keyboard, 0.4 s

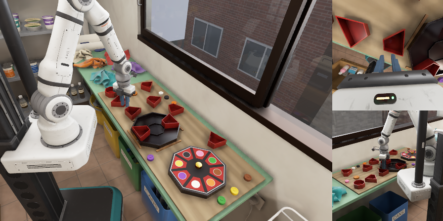R -184 684 939, 0 100 -1, 90 -1 -44, 20. Base. Camera 1601, 4 61 79, 100 -6 0

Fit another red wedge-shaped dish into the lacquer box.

> a56 f6 w82 q3
